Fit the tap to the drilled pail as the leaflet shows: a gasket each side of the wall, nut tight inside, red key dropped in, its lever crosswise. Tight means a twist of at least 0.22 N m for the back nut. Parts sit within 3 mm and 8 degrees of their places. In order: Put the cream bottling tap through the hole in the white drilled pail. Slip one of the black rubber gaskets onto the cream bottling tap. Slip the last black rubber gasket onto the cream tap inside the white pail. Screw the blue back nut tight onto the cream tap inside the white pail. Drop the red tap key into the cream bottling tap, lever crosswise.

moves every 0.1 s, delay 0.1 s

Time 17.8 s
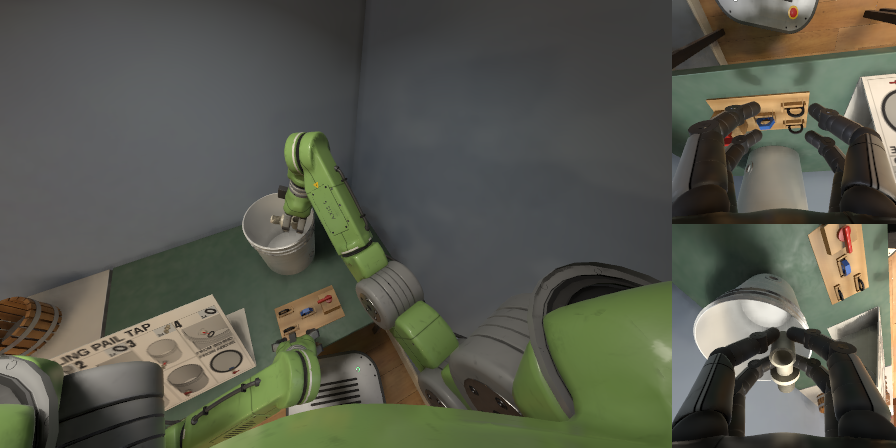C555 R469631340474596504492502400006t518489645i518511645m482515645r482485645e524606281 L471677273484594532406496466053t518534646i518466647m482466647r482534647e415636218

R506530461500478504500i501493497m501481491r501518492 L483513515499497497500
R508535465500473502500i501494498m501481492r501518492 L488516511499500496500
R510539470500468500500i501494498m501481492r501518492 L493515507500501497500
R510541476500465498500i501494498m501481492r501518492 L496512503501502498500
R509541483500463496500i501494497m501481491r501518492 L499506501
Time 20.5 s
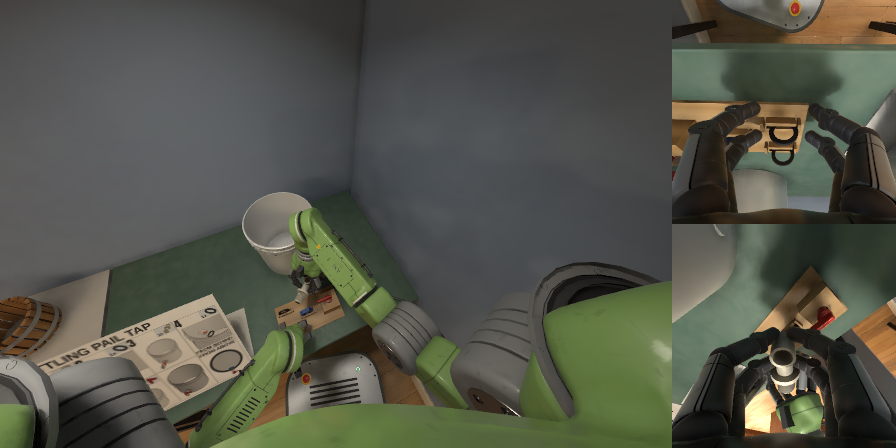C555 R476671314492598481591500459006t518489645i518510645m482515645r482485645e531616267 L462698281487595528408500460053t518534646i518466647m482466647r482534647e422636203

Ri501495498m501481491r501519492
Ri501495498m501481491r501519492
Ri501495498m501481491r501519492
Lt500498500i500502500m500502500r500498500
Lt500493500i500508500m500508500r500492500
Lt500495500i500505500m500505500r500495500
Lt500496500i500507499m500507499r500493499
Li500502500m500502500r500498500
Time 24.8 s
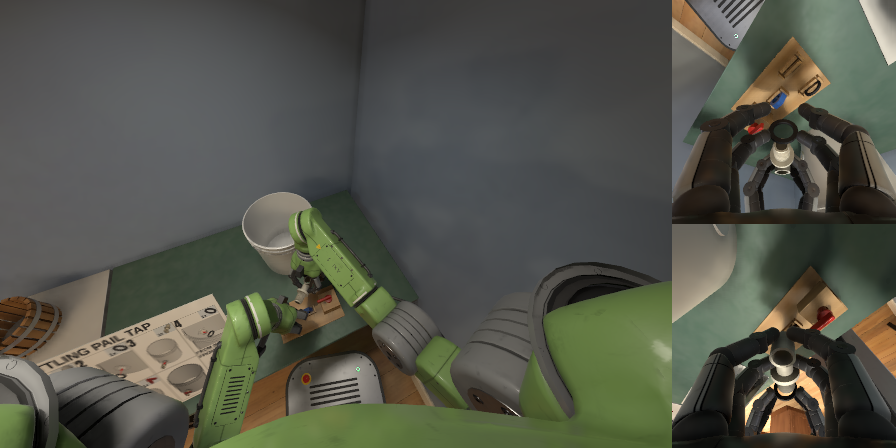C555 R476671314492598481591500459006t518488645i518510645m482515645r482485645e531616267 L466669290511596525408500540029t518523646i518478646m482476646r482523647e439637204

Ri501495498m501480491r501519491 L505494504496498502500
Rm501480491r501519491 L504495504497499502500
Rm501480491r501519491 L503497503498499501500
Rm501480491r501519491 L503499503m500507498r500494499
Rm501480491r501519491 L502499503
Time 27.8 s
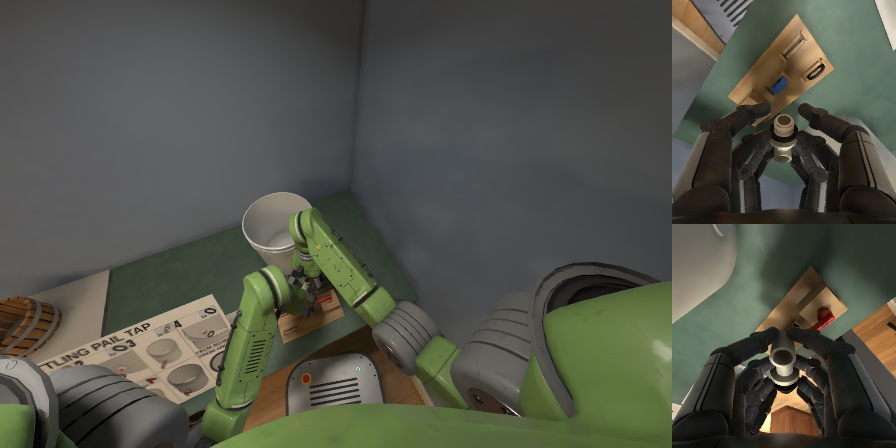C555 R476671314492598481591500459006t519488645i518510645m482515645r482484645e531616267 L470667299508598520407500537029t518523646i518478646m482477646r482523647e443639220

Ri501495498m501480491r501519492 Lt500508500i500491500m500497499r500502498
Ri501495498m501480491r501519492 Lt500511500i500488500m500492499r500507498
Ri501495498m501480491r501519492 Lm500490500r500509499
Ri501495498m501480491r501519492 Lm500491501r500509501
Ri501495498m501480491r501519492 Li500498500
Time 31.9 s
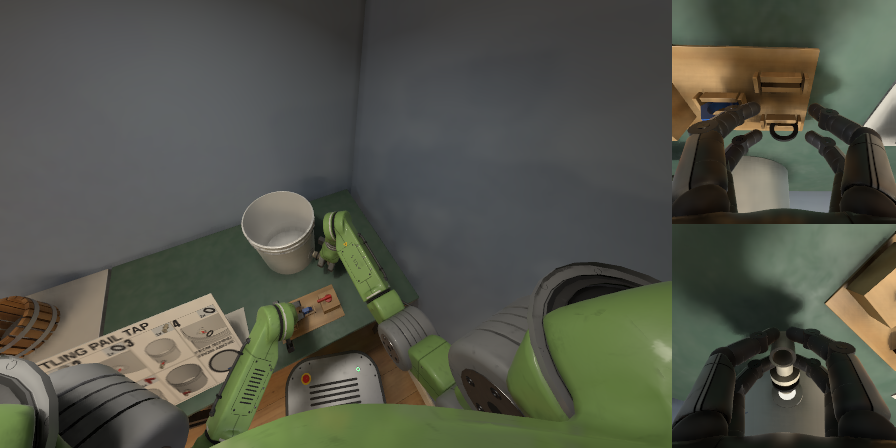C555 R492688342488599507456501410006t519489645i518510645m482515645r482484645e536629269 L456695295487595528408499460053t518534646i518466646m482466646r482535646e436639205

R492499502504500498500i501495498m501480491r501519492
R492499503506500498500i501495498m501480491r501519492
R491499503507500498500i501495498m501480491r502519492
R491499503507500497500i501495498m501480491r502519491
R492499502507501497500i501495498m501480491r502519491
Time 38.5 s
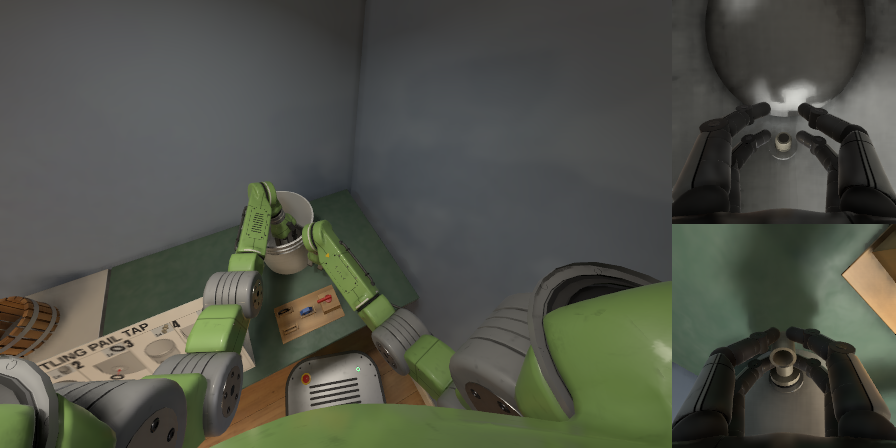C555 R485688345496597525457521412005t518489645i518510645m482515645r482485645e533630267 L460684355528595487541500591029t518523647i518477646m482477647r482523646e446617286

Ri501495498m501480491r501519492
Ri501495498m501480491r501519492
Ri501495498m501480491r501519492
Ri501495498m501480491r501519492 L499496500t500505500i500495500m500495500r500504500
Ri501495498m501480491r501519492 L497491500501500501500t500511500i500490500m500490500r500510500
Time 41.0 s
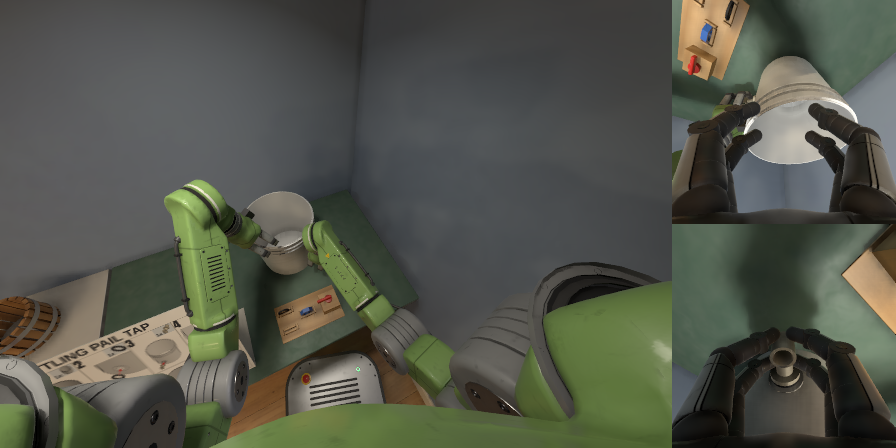C555 R485688345496597524457520412005t518489645i518510645m482515645r482485645e533631267 L445635329509595531413492549053t518534647i518466646m482465647r482535646e447619245

Ri501495498m501480491r501519492 L510532459497478499500
L511537461497479498500
L511539464497480497500
L511540468499479497500
L511542473500478498500
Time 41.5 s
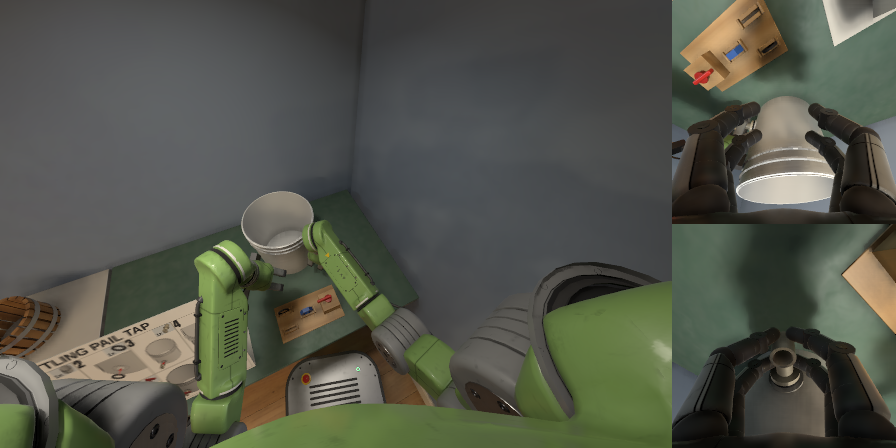C555 R485688345496597524457521412005t518489645i518510645m482515645r482485645e533630268 L450654308499596529400496509053t518534647i518466646m482465647r482535646e447630221

L511545477500477498500
L510545481501478498500
L509543485502481499500
L507535489502485499500
L504523493501491499500
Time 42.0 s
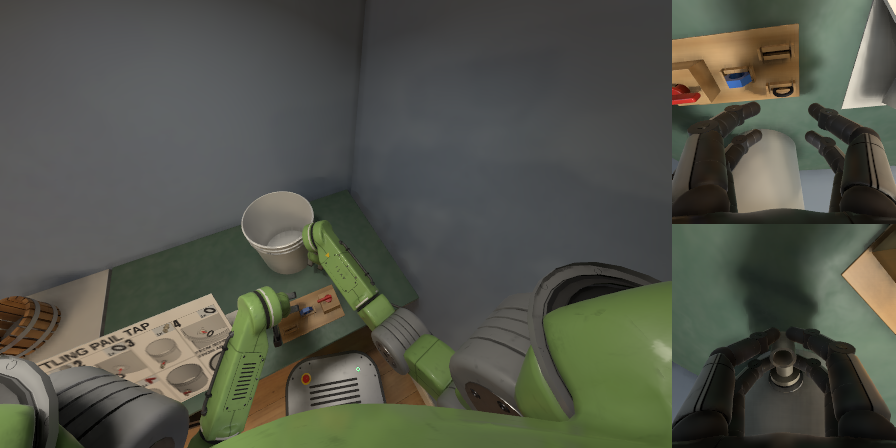C555 R485688345496597525457521412005t518489645i518510645m482515645r482485645e533630268 L455678296489595529405499469053t518534647i518466646m482465647r482535646e439636207

L502512497501496499500
L501506499
L500502499500499500500
hold
hold
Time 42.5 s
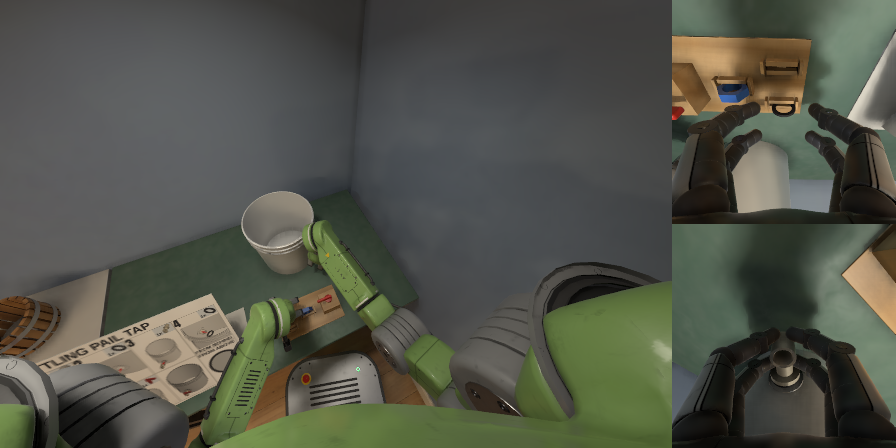C555 R485688345496597525457521412005t518489645i518510645m482515645r482485645e533630268 L456685295488595529408500460053t518534647i518466646m482465647r482535646e436636205

L501504499
L501509499
L501514500
L501519500499500500500
L501519499
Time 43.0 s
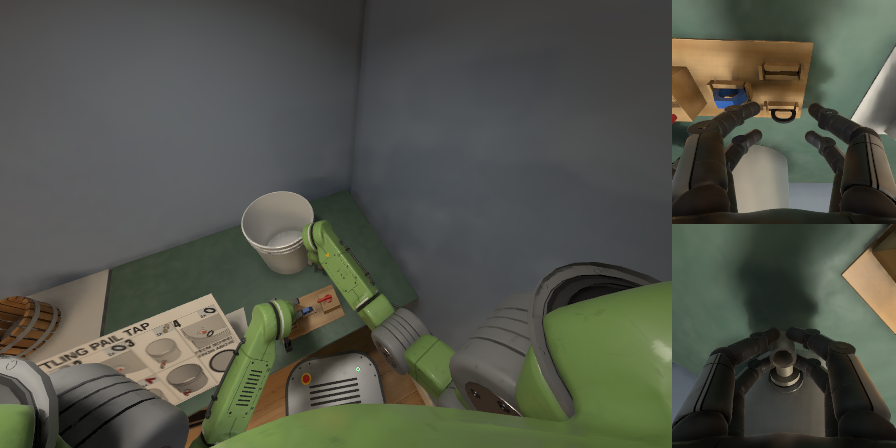C555 R485688345496597525457521412005t518489645i518510645m482515645r482485645e533630268 L456689294487595529409500460053t518534647i518466646m482465647r482535646e436637205

L500516499
L500511499
L500506499
hold
hold
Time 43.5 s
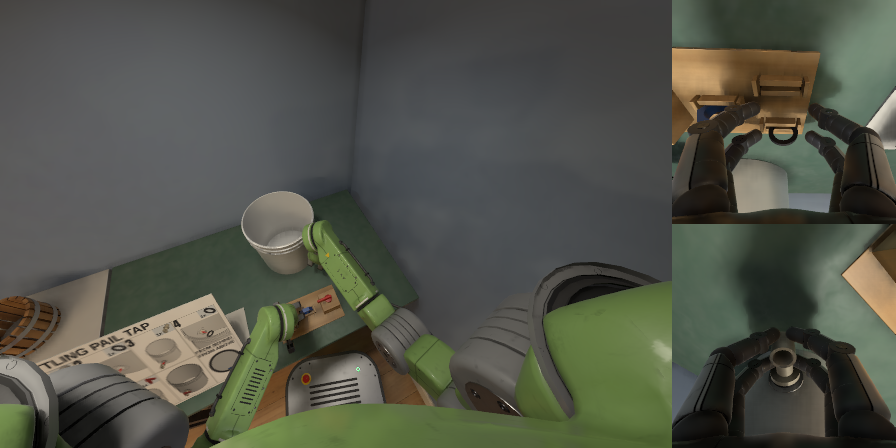C555 R485688345496597525457521412005t518489645i518510645m482515645r482485645e533630268 L456697294487595528409500460053t518534647i518466646m482465647r482535646e436638205

hold
L501500500
Lt500497500i500503500m500503500r500498500
Lt500491500i500508500m500509500r500492500
Lt500497500i500501500m500502500r500498500
Lt500495499i500508499m500508499r500492499
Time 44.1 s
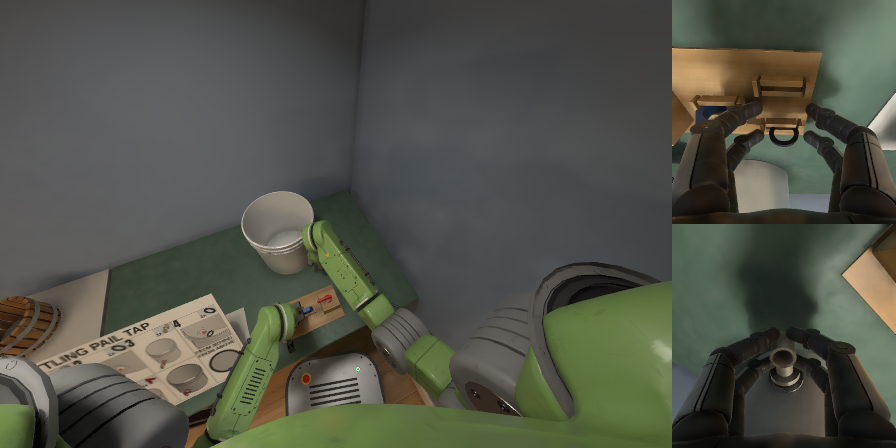C555 R485688345496597525457521412005t518489645i518510645m482515645r482485645e533630268 L456697295487595528409500460044t518529647i518470646m482469647r482531646e436638205

Lt500492497i500513497m500513496r500487497
Lt500485496i500521495m500521494r500480495
Lt500489497i500515496m500516495r500485496
Lt500491498i500511497m500517496r500484496
L500500499i500505499m500516496
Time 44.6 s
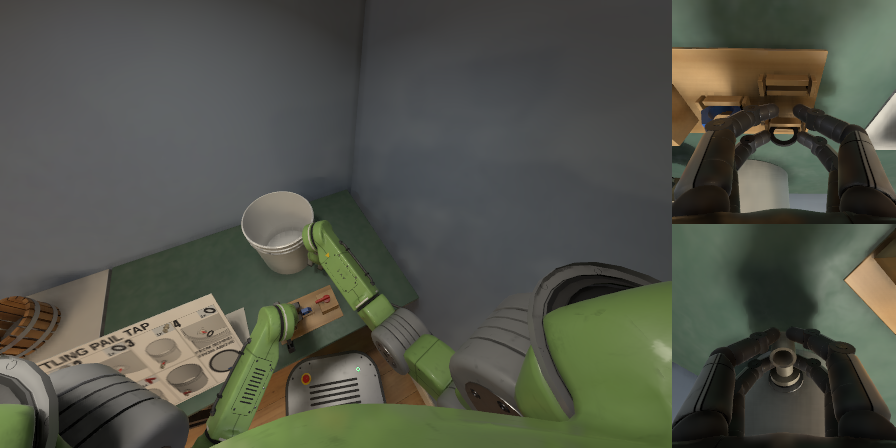C555 R485688345496597525457521412005t518489645i518510645m482515645r482485645e533630268 L456697295487595528409500460012t518516643i518488642m482477645r482523645e436638205

Lt500508504i500488505m500500502r500500502
Lt500510504
Lm500500501r500499501
Rt500503499i501495498r501519492
Ri501495498r501519492
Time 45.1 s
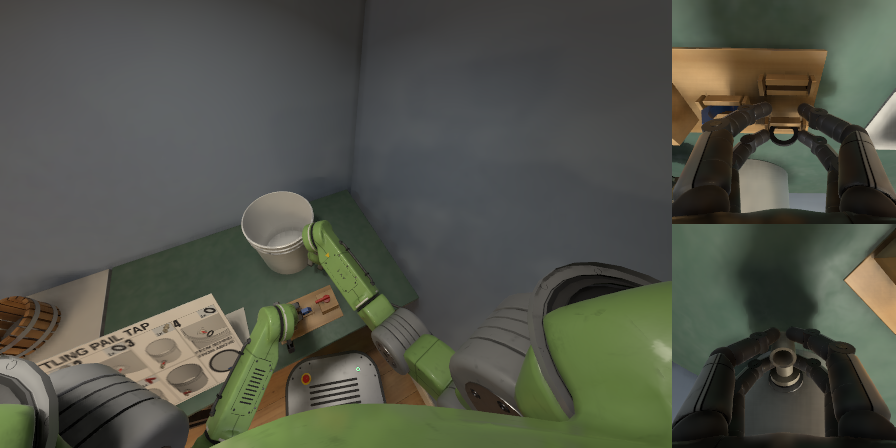C555 R485688345496597525457521412005t518489645i518510645m482515645r482485645e533630268 L456697295487595528409500460029t518523647i518478647m482476647r482525647e436638205

Ri501495498r501519492 L500499499m500502500r500497500
Ri501495498r501519492 L500498499
Ri501495498r501519492 L500495500
Ri501495498r501519492 L501492500m500503500r500497499
Ri501495498r501519492 L501490499m500503499
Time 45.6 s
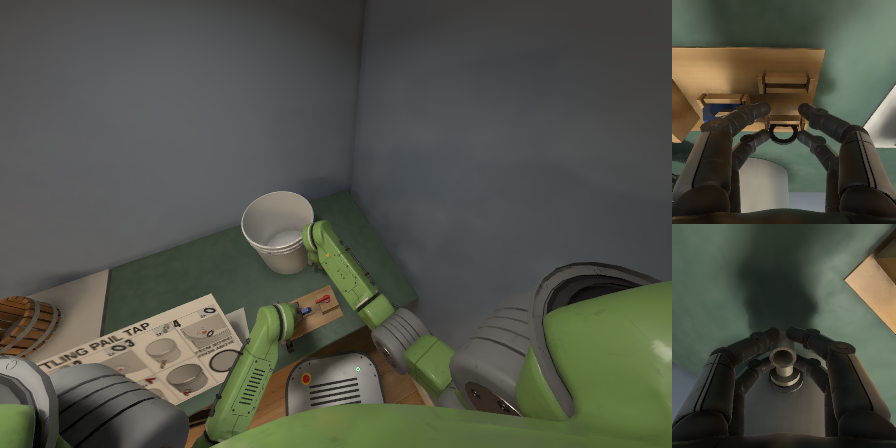C555 R485688345496597525457521412005t519489645i518510645m482515645r482485645e533630268 L456695294487595528409500460030t518523647i518477647m482475647r482524648e436637205

Ri501495498r501519492 L500488499m500504499
Ri501495498r501519492 L500490500r500497499
Ri501495498r501519492 L501493500
Ri501495498r501519492 Lm500504499r500496499
Ri501495498r501519492 L500499499
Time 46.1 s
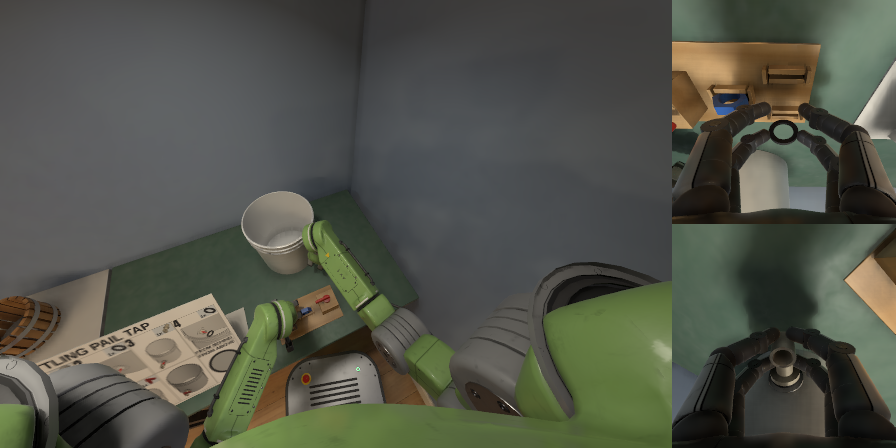C555 R485688345496597525457521412005t519489645i518510645m482515645r482485645e533630268 L456691295488595528409500460030t518523647i518477647m482476647r482524647e436637205

Ri501495498r501519492 Lm500505499
Ri501495498r501519492 Lm500505498r500496498
Ri501495498r501519492 L501499499
Ri501495498r501519492 L501495499
Ri501495498r501519492 L500489500r500495499
Ri501495498r501519492 L500480500500501500500m500505499r500495499
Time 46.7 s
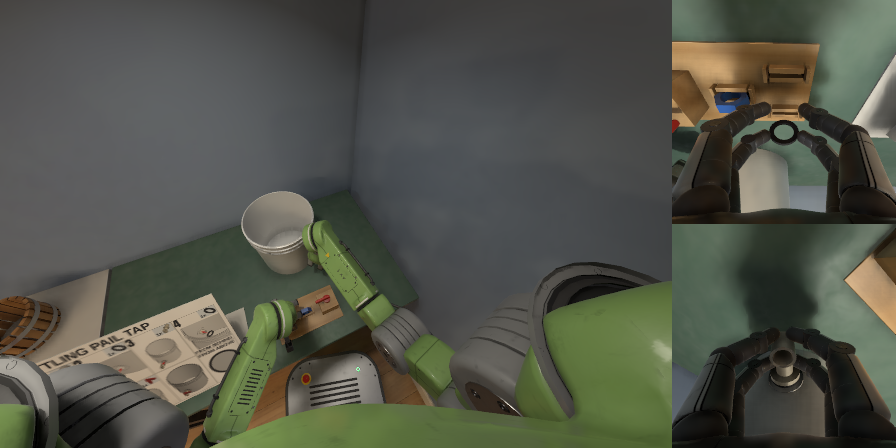C555 R485688345496597525457521412005t519489645i518510645m482515645r482485645e533630268 L456689294488595528408500460030t518523647i518477647m482477646r482524646e436637205

Ri501495498r501519492 L500470502500504500500
Ri501495498r501519492 L499460505500511500500r500494499
Ri501495498r501519492 L498455509499518500500
Ri501495498r501519492 L498454514499524501500
Ri501495498r501519492 L497454518499529503500
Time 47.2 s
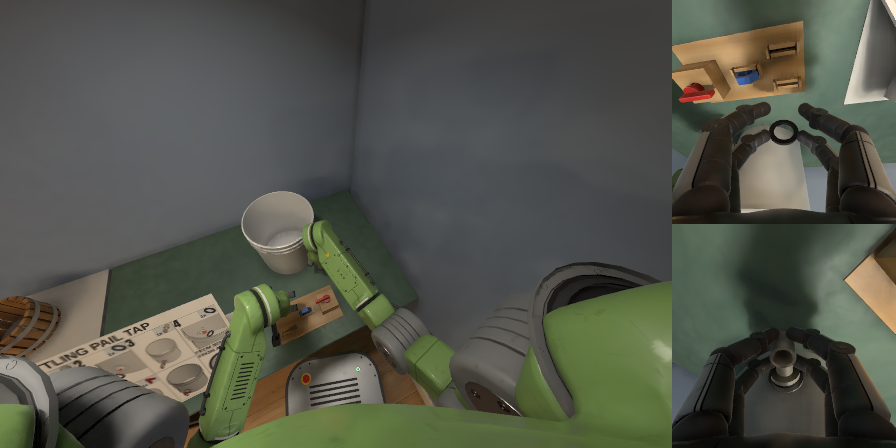C555 R485688345496597525457521412005t519489645i518510645m482515645r482485645e533630268 L455669298494595529402500480030t518523647i518477647m482476647r482524647e440635208

Ri501495498r501519492 L497455522500530504500
Ri501495498r501519492 L496457524501530504500r500494498
Ri501495498r501519492 L496459527502530505500m500506499
Ri501495498r501519492 L495460531504531506500
Ri501495498r501519492 L496464534504532505500r500494499
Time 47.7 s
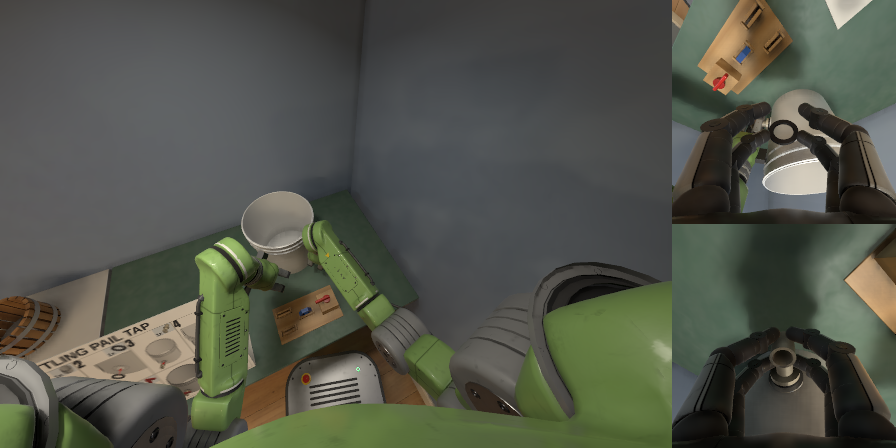C555 R485688345496597525457521412005t519489645i518510645m482515645r482485645e533630268 L453646311504595531407493536030t518523647i518477647m482476647r482523646e447629225

Ri501495498r501519492 L496469536504533504500
Ri501495498r501519492 L497476536503533503500
Ri501495498r501519492 L498484535501532502500
Ri501495498r501519492 L499491533499531501500
Ri501495498r501519492 L500496531498530501500m500507498e494483541
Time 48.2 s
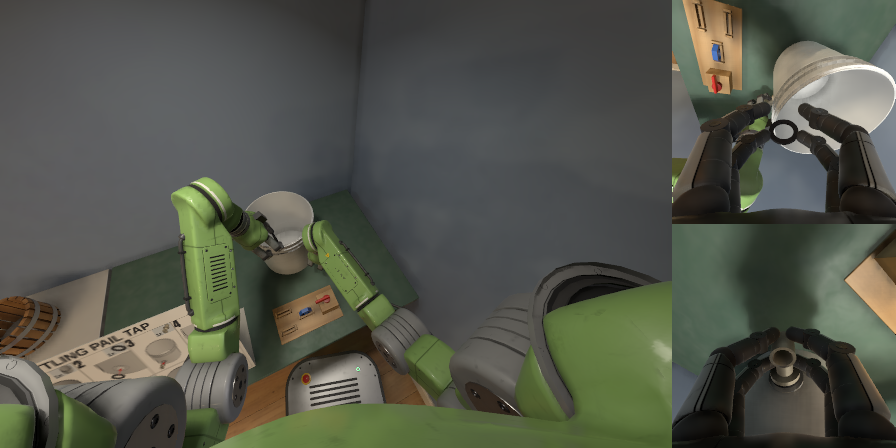C555 R485688345496597525457521412005t519489645i518510645m482515645r482485645e533630268 L452633331518595527446487583030t518523647i518477647m482476647r482523647e447616247

Ri501495498r501519492e500500500 L501499529498528502500r500493498e495486540
Ri501495498r501519492 L502502528498527503500
Ri501495498r501519492 L502506527497527503500
Ri501495498r501519492 L503510526497527504500
Ri501495498r501519492 L503516526497528504500
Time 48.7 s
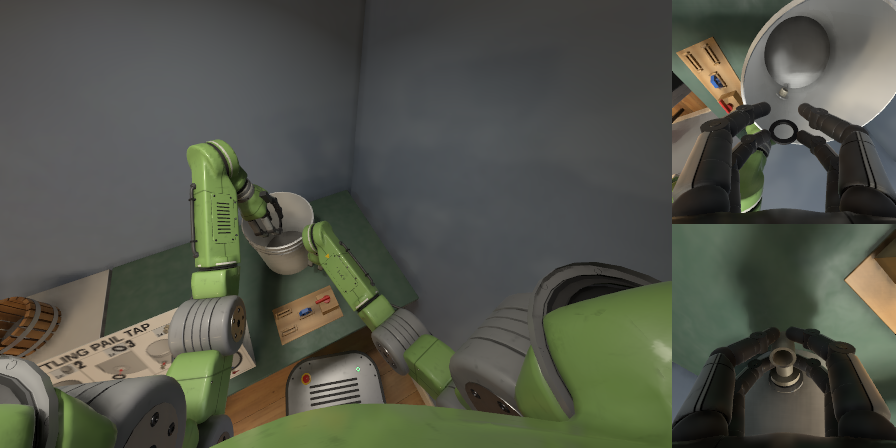C555 R485689345496597525457521412005t519489645i518510645m482515645r482485645e533631267 L453635346524597507496493600030t518523647i518477647m482477647r482523647e444605269

Ri501495498r501519492 L504524526497527504500
Ri501495498r501519492 L504535522498523504500
Ri501495498m501480491r501519492 L504545516499518503500
Ri501495498m501480491r501519492 L504552508500511501500m500507498
Ri501495498m501480491r501519492 L505555502500505499500
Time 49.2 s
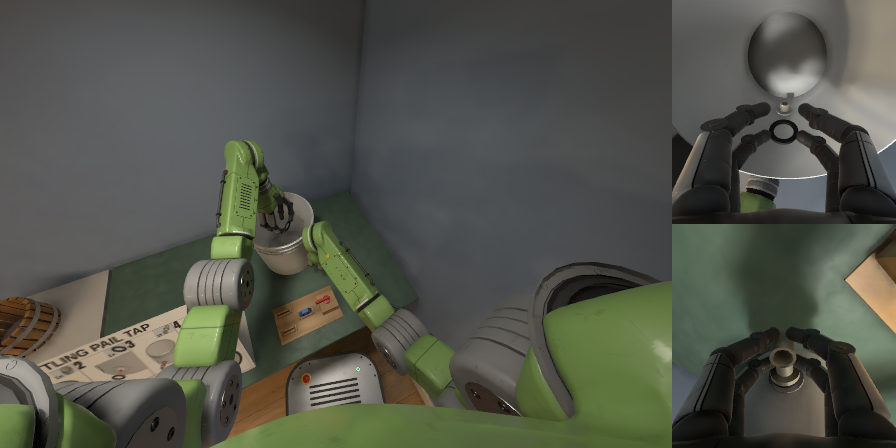C555 R485689344496597525457521412005t519489645i518510645m482515645r482485645e533631267 L454653357519598491538501592030t518523647i518477647m482477647r482523647e445602285

Ri501495498m501480491r501519492 L506554498500501497500
Ri501495498m501480491r501519492 L507551496500500496500
Ri501495498m501480491r501519492 L509545495499499496500
Ri501495498m501480491r501519492 L511538495499499495500
Ri501495498m501480491r501519492 L509526496500499496500m500507498r500493498
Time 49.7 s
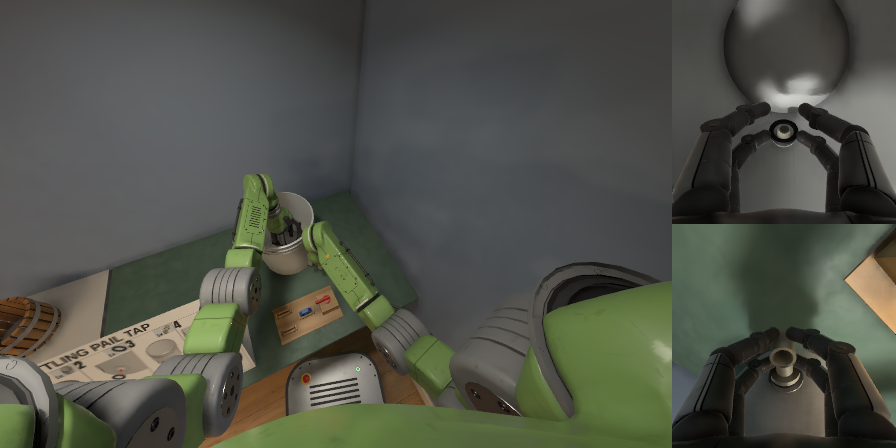C555 R485689345496597525457521412005t519489645i518510645m482515645r482485645e533631267 L458680356525596487541501591030t518523647i518477647m482477647r482523647e446614287

Ri501495498m501480491r501519492 L506514497500499498500
Ri501495498m501480491r501519492 L504506497500500499500
Ri501495498m501480491r501519492 L502503497
Ri501495498m501480491r501519492
Ri501495498m501480491r501519492
